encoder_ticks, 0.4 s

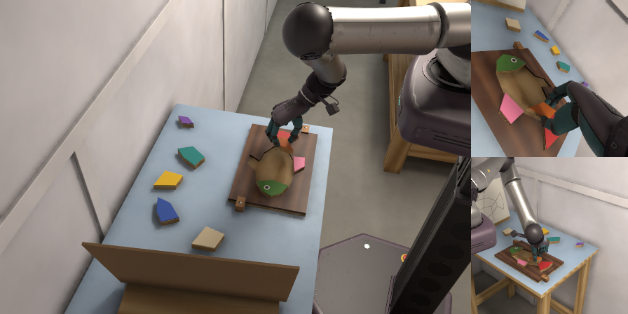R joints -33 86 -41 120 -36 -74 36, 418 13 55, 0 0 -100, 83 56 0, 23, tips 15 28 124, 23 67 125, 6 66 125, -10 43 56, -22 42 51. Torso joints 880. Base. Camera 204 923 909, 26 -66 -71, -92 -38 1
1674,3021,1577,3413,1639,1203,2456,23,15,28,124,23,67,125,6,66,125,-10,43,56,-22,42,51,880,0,0,2048

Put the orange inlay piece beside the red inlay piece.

1675,3025,1577,3407,1637,1204,2455,8,16,43,120,22,59,123,6,59,122,-10,43,56,-21,42,51,880,0,0,2048
